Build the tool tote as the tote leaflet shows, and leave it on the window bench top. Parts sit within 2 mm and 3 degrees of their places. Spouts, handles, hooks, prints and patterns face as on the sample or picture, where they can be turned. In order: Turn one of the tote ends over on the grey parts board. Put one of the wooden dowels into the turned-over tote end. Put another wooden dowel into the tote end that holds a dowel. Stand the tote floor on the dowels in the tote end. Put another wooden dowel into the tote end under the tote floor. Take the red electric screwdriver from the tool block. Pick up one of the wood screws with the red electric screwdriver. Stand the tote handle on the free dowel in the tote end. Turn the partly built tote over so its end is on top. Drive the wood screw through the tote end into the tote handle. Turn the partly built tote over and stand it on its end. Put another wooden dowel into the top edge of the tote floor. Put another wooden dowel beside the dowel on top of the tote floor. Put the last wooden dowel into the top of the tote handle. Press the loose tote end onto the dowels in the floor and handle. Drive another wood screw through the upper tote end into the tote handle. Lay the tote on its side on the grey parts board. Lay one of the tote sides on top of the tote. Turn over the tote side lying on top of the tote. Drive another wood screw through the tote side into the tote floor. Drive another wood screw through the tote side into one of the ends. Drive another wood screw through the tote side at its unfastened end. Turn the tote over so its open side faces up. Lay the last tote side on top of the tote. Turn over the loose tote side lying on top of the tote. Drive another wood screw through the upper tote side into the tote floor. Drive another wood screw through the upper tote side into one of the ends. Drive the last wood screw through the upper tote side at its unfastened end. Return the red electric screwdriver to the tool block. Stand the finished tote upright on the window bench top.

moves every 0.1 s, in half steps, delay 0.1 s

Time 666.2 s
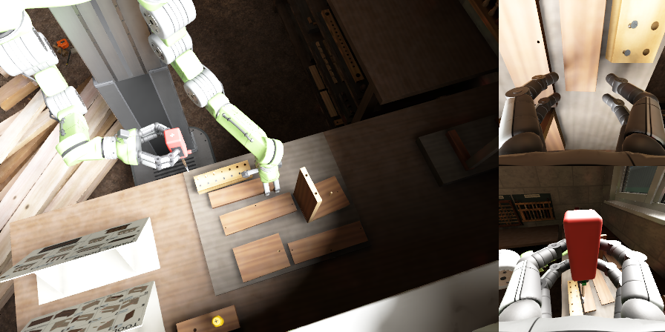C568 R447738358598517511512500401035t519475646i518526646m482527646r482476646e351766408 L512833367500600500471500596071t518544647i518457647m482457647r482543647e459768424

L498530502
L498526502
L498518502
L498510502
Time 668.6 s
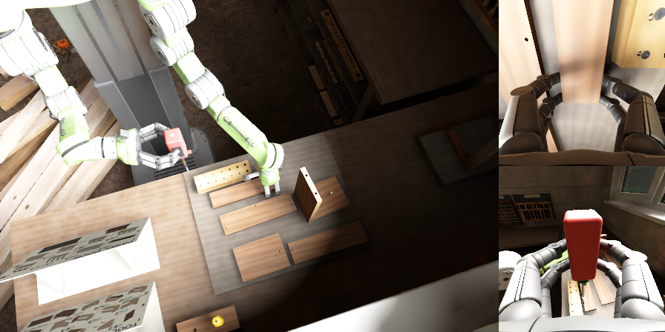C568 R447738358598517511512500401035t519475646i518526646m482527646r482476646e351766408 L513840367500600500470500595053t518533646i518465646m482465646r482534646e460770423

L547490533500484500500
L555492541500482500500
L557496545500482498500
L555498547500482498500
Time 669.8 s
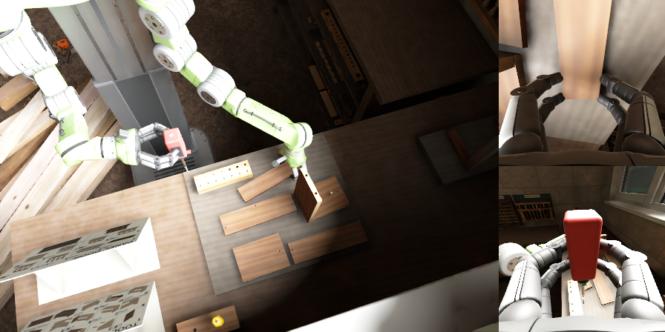C568 R446738358598517511512500401035t519475646i518526646m482527646r482476646e351766408 L535839383500600500450500586053t519533646i518465646m482465646r482533646e470767424

L498504504t500489498i500517497m500517497r500484497
L498502502t500501500i500500501m500500501r500500501
L498500502t500501500i500499500m500499500r500501500
L496494502t500501500i500499500m500499500r500501500
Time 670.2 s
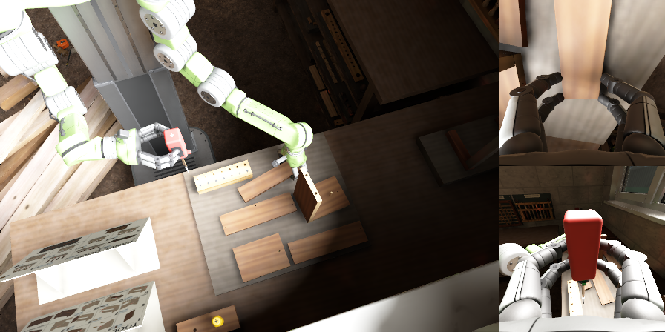C568 R446738358598517511512500401035t519475646i518526646m482527646r482476646e351766408 L535839383500600500450500586057t519535646i518463647m482463647r482535646e470767424

L492486500t500501500i500499500m500499500r500501500
L478470492500500498500t500505500i500496500m500496500r500505500
L460456483500500496500t500510500i500492500m500492500r500509500
L437456469500500494500i500493500m500493500e458502507
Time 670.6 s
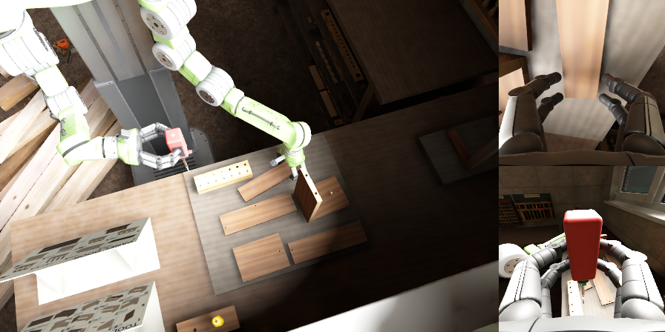C568 R447738358598517511512500401035t519475646i518526646m482527646r482476646e351766408 L533835382501600500450501586063t519538646i518460647m482460647r482538646e469767425

L421466459i500496500e458502505
L425486459500500502500e470502499
L441504465500500506500
L462514477
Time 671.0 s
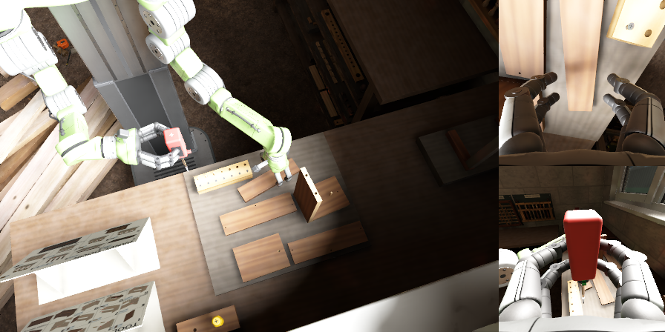C568 R446738358598517511512500401035t519475646i518526646m482527646r482476646e351765408 L518829374502600500449501586075t519546646i518455647m482455647r482545646e460767426

L480510488500500504500
Lt500500501
hold
hold
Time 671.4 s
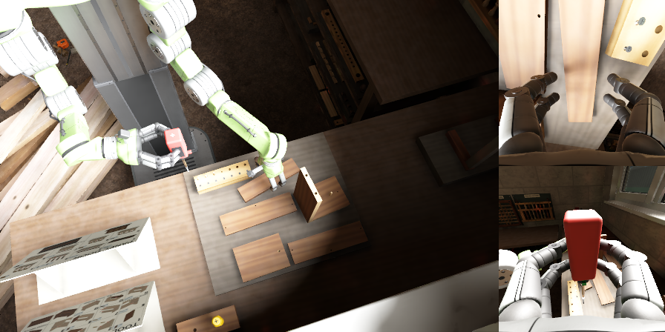C568 R447738358598517511512500401035t519475646i518526646m482527646r482476646e351766408 L514831371500600500450500586075t519546647i518455647m482455647r482545646e459768425

hold
hold
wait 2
L498504500
L498510500
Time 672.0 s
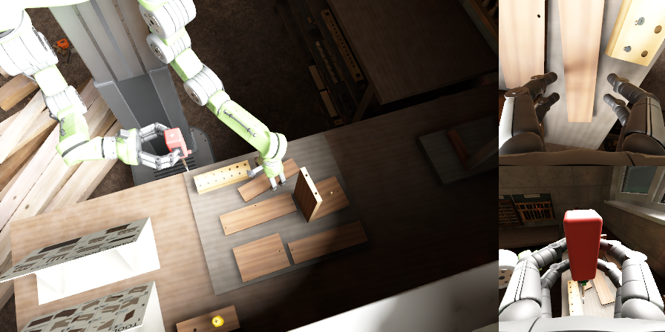C568 R447738358598517511512500401035t519475646i518526646m482527646r482476646e351766408 L514831371500600500450500586075t519546647i518455647m482455647r482545646e459768425

L496520500
L496526498500498500500
L498528500
L500524500
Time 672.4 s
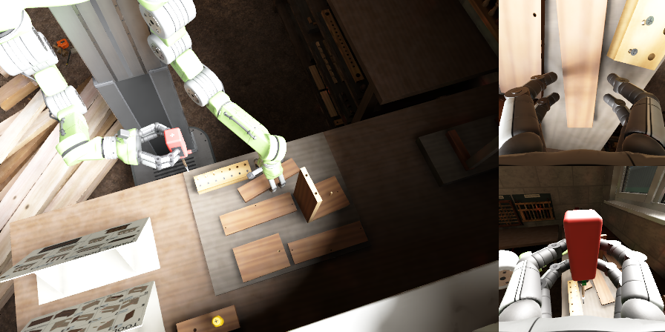C568 R447738358598517511512500401035t519475646i518526646m482527646r482476646e351766408 L514835371500600500449500586075t519546647i518455647m482455647r482545646e459769425

L498520502
L498510502
L498504502
hold
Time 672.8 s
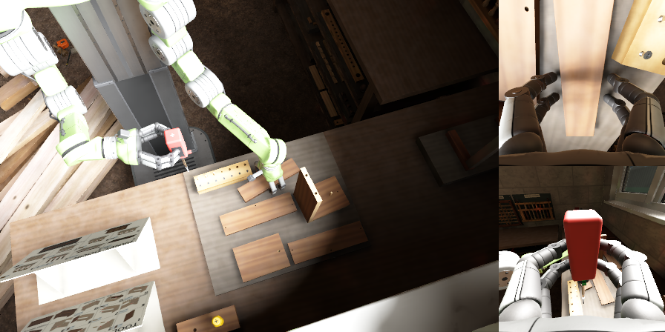C568 R447738358598517511512500401035t519475646i518526646m482527646r482476646e351766408 L514840371500600501449499586075t519546647i518455647m482455647r482545646e460769425

hold
hold
Lt500496500i500505500m500505500r500495500
hold
Lt500496500m500505500r500495500
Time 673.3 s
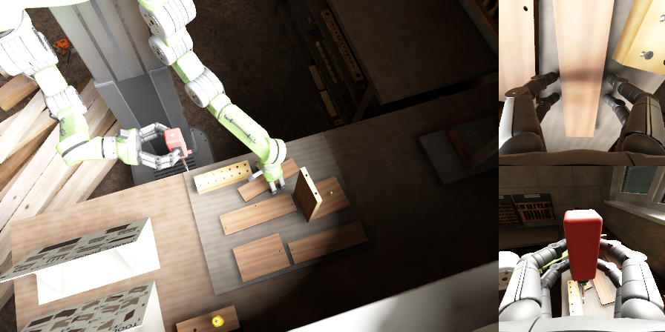C568 R447738358598517511512500401035t519475646i518526646m482527646r482476646e351766408 L514840371500600500449500586071t519544647i518457647m482457647r482543646e460770425

Lt500495500i500505500m500505500r500495500
Li500505500m500505500r500495500
Lt500495500i500505500m500505500r500495500
Lt500495500i500505500m500505500r500495500
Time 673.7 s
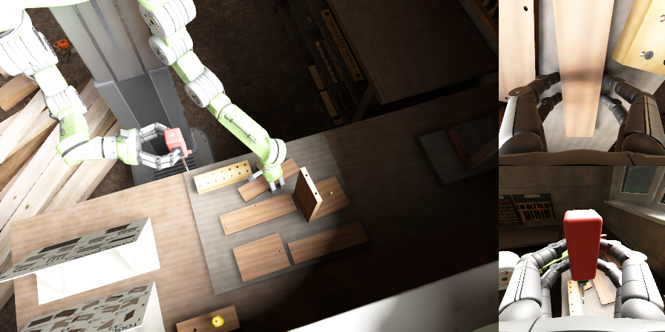C568 R447738358598517511512500401035t519475646i518526646m482527646r482476646e351766408 L514840371500600500449500586062t519539647i518461647m482461647r482538646e460770425

Lt500495500i500501500m500501500r500500501
Lt500493498i500510498m500510498r500490498
Lt500477494i500534490m500534490r500466490
Lt500463485i500553475m500552475r500448475
Lt500458481i500557469m500557469r500444469
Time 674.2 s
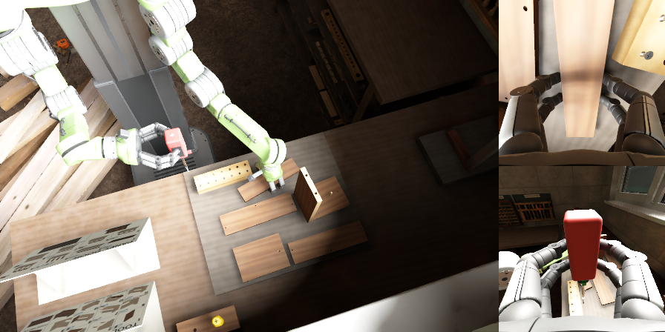C568 R447738358598517511512500401035t519475646i518526646m482527646r482476646e351766408 L514840371500600500449500586055t519535647i518464646m482464646r482535646e460770425

L498492500t500459482m500556470r500444470
L498482500r500445470
L496462500
L490440500
